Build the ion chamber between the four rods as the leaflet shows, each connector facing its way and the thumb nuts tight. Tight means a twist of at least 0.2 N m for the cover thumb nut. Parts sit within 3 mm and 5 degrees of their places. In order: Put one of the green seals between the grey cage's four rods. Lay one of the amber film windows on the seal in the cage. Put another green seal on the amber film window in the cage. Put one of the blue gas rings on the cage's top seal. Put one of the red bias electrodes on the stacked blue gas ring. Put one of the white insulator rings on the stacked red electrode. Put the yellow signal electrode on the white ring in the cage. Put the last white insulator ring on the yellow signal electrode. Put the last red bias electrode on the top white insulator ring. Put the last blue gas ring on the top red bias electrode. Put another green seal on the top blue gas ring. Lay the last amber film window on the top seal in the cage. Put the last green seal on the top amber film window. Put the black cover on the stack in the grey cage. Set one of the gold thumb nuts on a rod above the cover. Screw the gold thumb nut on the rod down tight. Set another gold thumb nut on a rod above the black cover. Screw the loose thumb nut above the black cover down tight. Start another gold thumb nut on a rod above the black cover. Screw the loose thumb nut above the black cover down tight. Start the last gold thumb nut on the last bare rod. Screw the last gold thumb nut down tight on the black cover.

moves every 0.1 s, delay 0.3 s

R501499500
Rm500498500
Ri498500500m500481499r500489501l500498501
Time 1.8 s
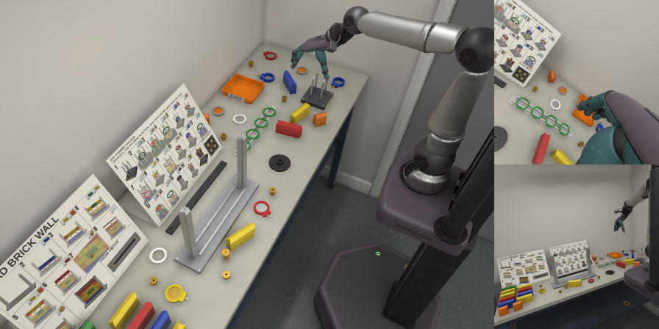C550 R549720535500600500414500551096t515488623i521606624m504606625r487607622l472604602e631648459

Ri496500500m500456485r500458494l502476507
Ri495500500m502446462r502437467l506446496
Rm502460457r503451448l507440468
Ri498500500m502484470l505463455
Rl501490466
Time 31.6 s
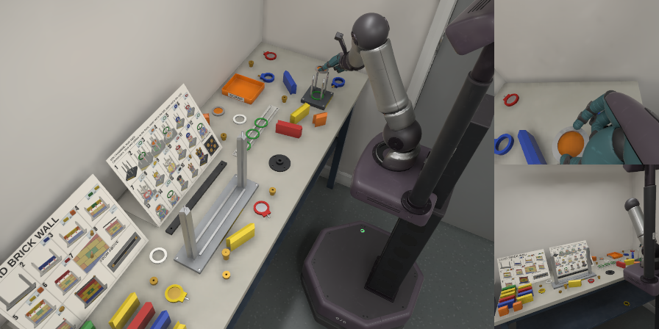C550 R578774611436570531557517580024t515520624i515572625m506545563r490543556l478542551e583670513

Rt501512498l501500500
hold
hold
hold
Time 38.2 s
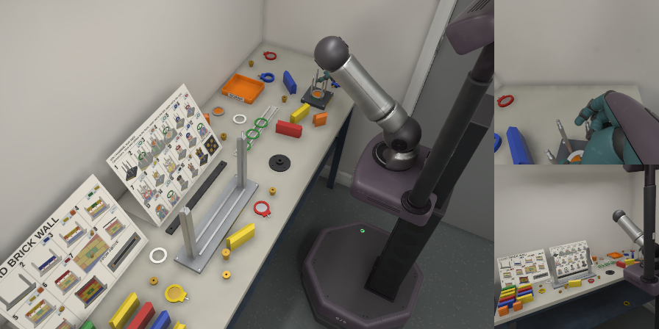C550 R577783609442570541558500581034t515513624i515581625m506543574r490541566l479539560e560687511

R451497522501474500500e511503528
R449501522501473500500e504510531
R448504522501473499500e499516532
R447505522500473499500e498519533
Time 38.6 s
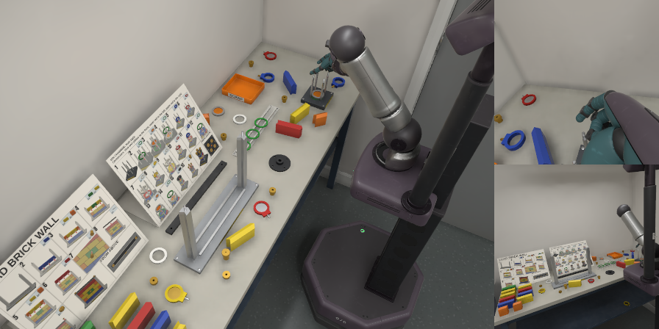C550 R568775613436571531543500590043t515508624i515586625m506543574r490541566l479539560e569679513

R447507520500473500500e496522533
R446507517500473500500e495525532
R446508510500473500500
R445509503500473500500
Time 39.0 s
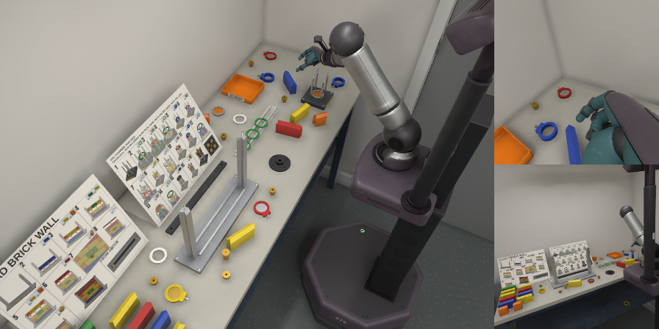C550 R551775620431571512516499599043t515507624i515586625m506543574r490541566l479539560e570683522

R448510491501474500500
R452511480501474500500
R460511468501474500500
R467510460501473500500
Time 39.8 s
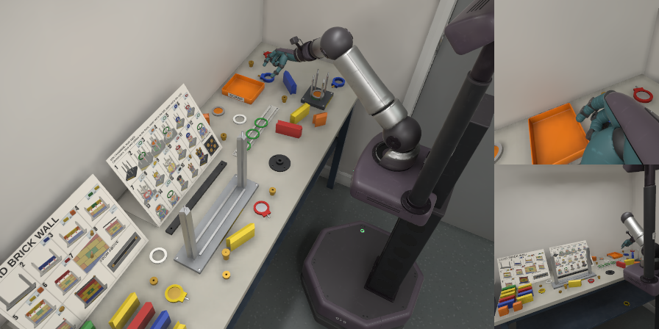C550 R521782616436572473460499592043t515507624i515586625m506543574r490541566l479539560e567695534

R494510445500473500500
R494512446500473500500
R494516447500473500500
R494519449501473500500
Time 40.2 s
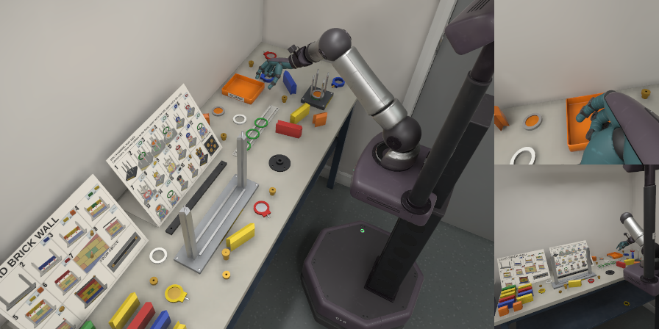C550 R516784599446572456435498576043t515507624i515586625m506543574r490541566l479539560e565695533

R495524454501474500500
R495528461501476500500
R497529473500479500500
R498526483500484500500
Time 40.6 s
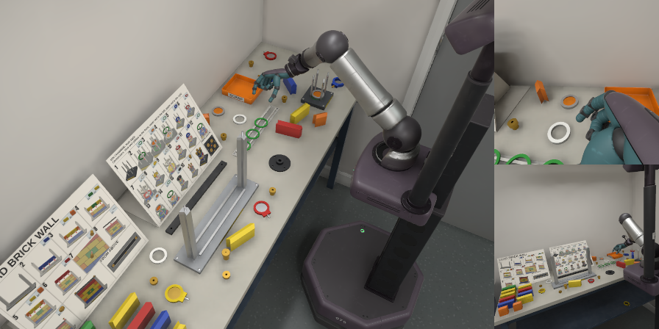C550 R514789582461573443416498555043t515507624i515586625m506543574r490541566l479539560e563697532

R500518492500490500500
hold
hold
R501501499500499500500
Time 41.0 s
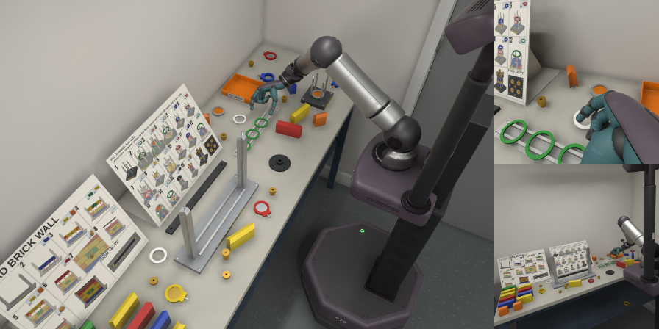C550 R513798572476573437406498534043t515507624i515586625m506543574r490541566l479539560e560703534

hold
hold
R501508499
R501516499
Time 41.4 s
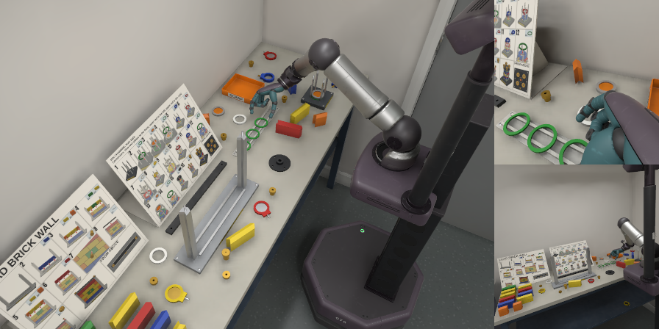C550 R513800571478573435404498530043t515507624i515586625m506543574r490541566l479539560e559705535

R501523499
R501526500
R501524500
R501520500
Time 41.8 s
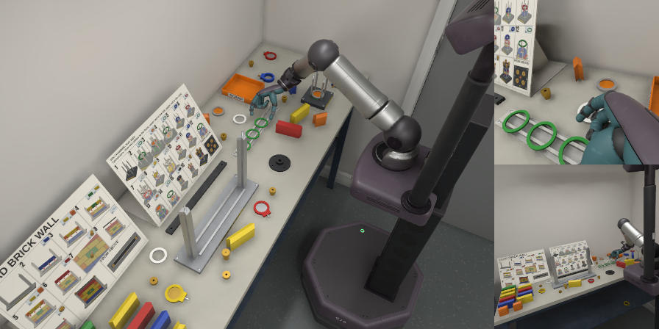C550 R513803571479573435404498529043t515507624i515586625m506543574r490541566l479539560e559707536

R501513499
R501507499
hold
Rt500507500i500494500
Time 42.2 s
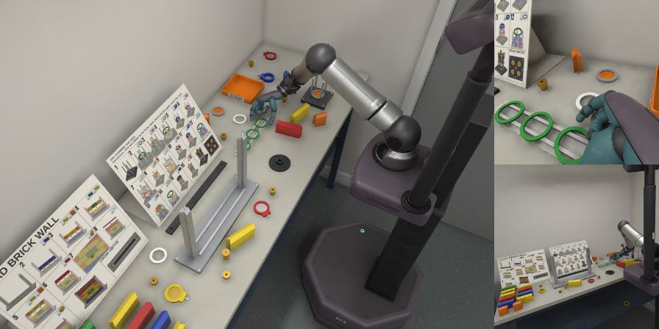C550 R513811571479573435404498529043t515507624i515586625m506543574r490541566l479539560e557712538

hold
Ri500494500
Rt500504500i500495500
Rt500499500i500498500
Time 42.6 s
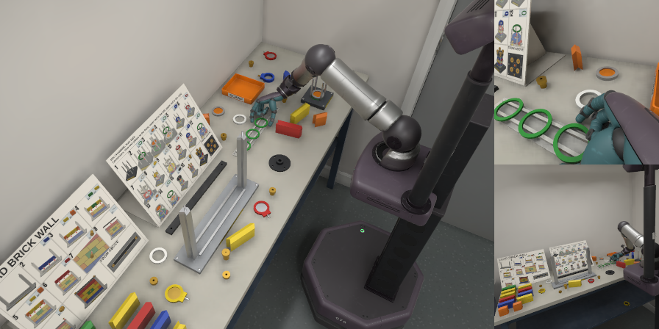C550 R513812571479573435404498529038t515511624i515583625m506543574r490541566l479539560e557713539

Rt500504500i500495500m500500499r500500499l500500499
Rt501508499i501491499m500500497r500500497l500500497
Rt501512499i501489499
Rt500512499i501489499m500500497r500500497l501500497
Rt500509499m500500497r500500497l501501498
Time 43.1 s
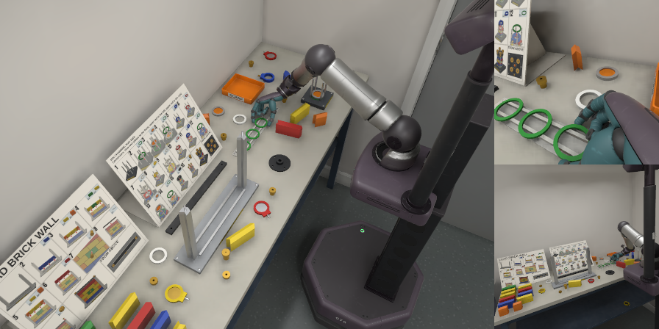C550 R513812571479573435404498529031t515514624i515577625m506543574r490541565l479539559e557713539

Rt500505499i500495499m500500497l501500498
Rt500503500i500497500m500500497r499500497l500500498
Rt500501500i500499500r499501498l500500498
Rt500500501m500501499r499501500l500501500
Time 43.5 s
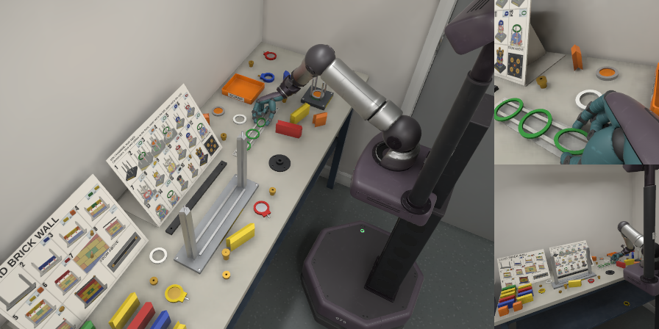C550 R513812571479573435404498529019t515523624i516569625m506543569r491541561l479540556e557713539

Rm500500501l500500501
R501497500i499500500m500500503r500500502l500500502
R501488500t500501499m500500503r500500503l500499502
R502476500m500500503l500499502
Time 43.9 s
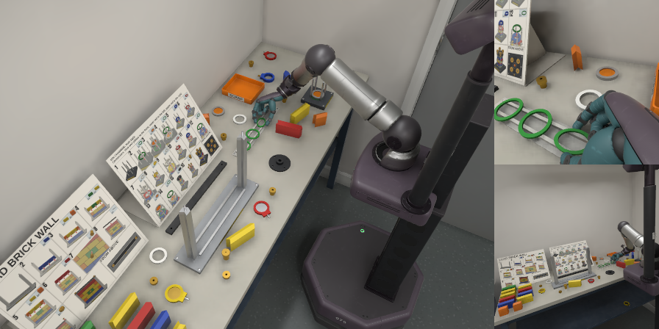C550 R513812571479573435404498529020t515522624i515570625m506544567r490541560l479540554e557713539

R507463503500502499500i500499500r500500502
R514453507499505498500m500500502l501500501
R524449515499508497500t500501500r500499501l501500501
R534449521498509496500r500500501
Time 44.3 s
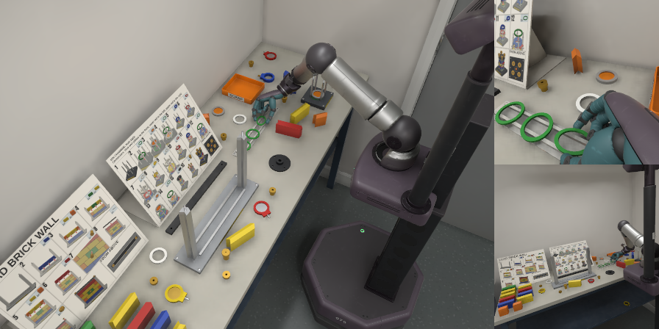C550 R513808571478573435404498529022t515521624i514571625m506543571r490541563l478539557e558711538

R542453527498510496500m500500501r500500501l500500501
R547457530498510496500t500501500i500499500
R551462532498510496500
R553467533498510496500
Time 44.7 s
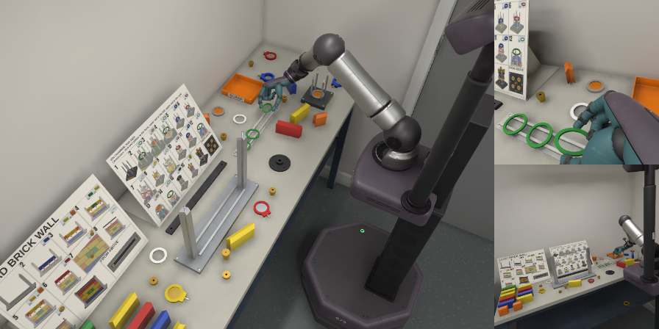C550 R520793576476573436407501537022t515521624i515572625m506543572r490541564l479539558e562700535

R555471535497510496500t500501500e519492512
R556475536498510496500
R558480537498509496500
R559485537497509496500
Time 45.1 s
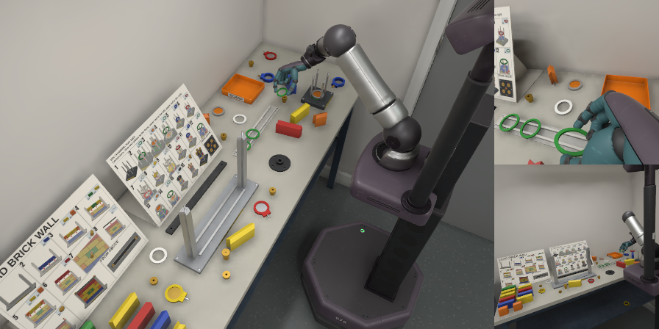C550 R536781585472573438412506547023t515520624i515572625m506543572r490541565l478539558e569693535

R559489538497510496500
R559493538497510496500
R556497535498509497500
R551501531498508497500
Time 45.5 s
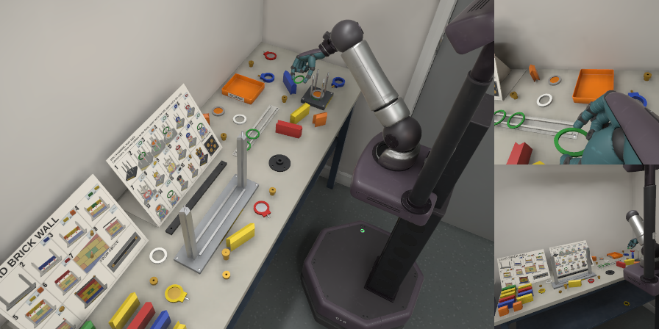C550 R553775597468573439418511556023t515520624i515572625m506543572r490541565l478539558e575692540

R541507525498507498500
R530511518498506498500
R518509510
hold
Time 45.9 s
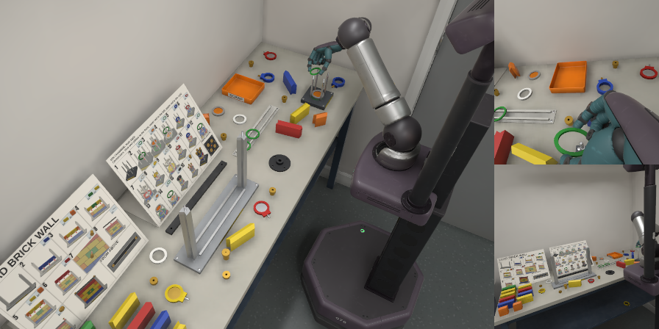C550 R570775608465572440424515563023t515520624i515572625m506543572r490541565l478539558e582696548

hold
hold
hold
R501501499501500501500
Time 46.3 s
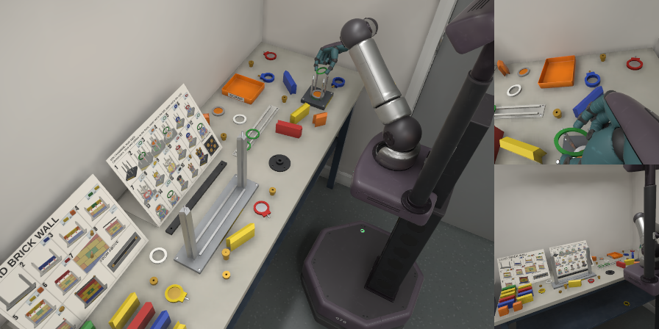C550 R576777611464572440427517566023t515520624i515572625m506543572r490541565l478539558e586699553

R501501499502500501500
R501504499
R501505499
R501508498
R501511498
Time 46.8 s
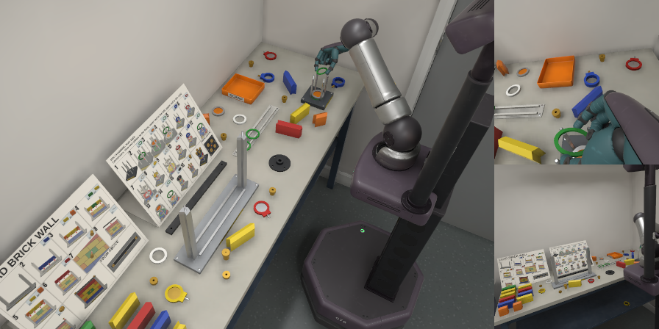C550 R576778612463572441427516566023t515520624i515572625m506543572r490541565l478539558e586699553

R501512498
R501512498
R501510498
R501508499
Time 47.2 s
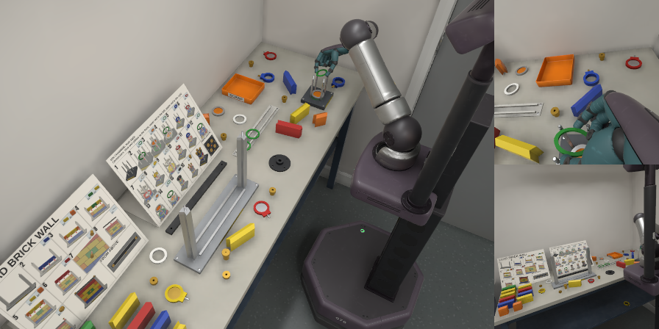C550 R576781611463572442427516566023t515520624i515572625m506543572r490541565l478539558e586700554

R501506499m500500501
hold
R500502500
R499501500
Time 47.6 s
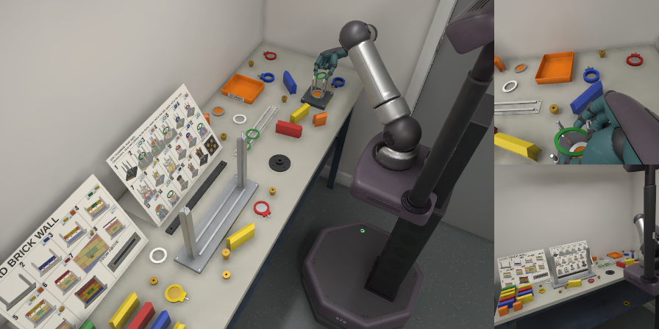C550 R576784611463572442427516566023t515520624i515573626m506543572r490541565l478539558e586702555

R499501500
hold
R500502499
R500503499501500501500
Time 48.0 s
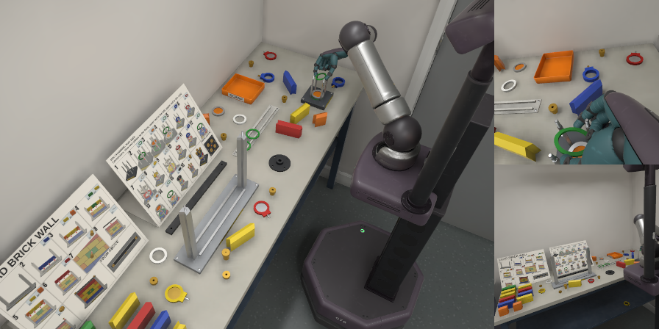C550 R576785612463572442427516566023t515520624i515573626m507543573r490541565l478539558e586702555

R501504498502500503500
R502503497504500505500
R503504497506500508500
R504505497508500509500
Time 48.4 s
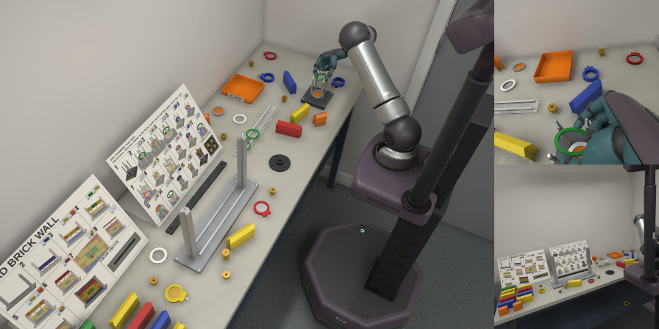C550 R576786612463573442427515566023t515520624i515573626m507543573r490541565l478539558e586703555

R504507498508501509500
R503509498507501507500
R502515498
R502521498502500503500
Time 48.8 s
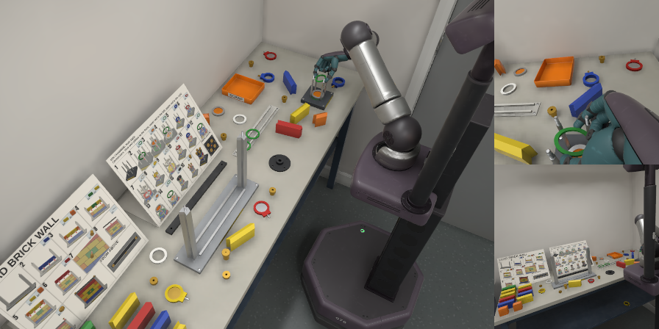C550 R576787611457573447426505567023t515520624i515573626m507543573r490541565l478539558e587703556

R502526498
R503530499
R502530499
R502531498
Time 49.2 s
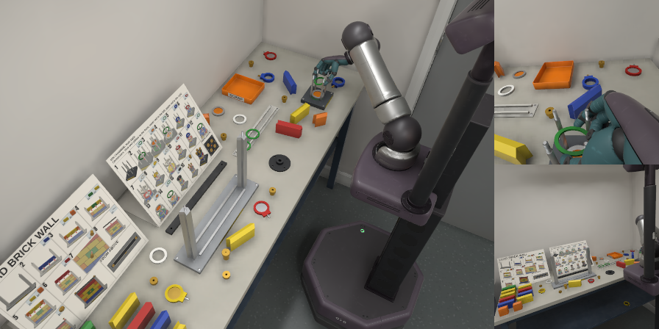C550 R576792611453573450426498567024t515520624i515575626m506543573r490541565l478539558e589704558

R502528498
R502524498
R502516498
hold
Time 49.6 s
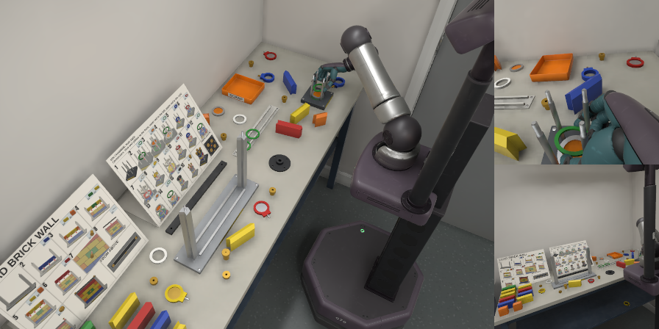C550 R576801611453573450425498567024t515520624i515575626m506543573r490541565l478539558e589710561

hold
hold
hold
Rt500501500i501497500
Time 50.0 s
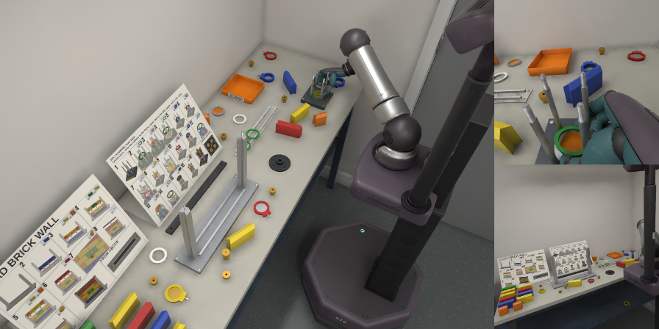C550 R576806611453573450426498567024t515520624i515575626m506543573r490541565l478539558e590714563

Rt500501500i500499500
Rt500499500i500501500
R502501499t500496500i500503500
Rt500494500i500504500
Rt499486500i500510500r500500501
Rt499486500m500500501l500500501
